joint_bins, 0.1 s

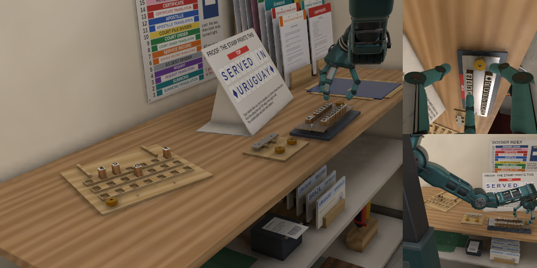R joints 70 45 55 37 -71 139, 366 -509 77, 17 10 -98, -87 48 -10, 85, tips 0 -50 153, 44 26 153, -44 25 152. Torso joints 644. Base. Camera -237 947 519, 59 -74 -34, -80 -60 -8

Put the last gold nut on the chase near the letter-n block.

127 124 142 126 119 134 134 128 133 128 124 126 128 132 125 128 128 128 128 128
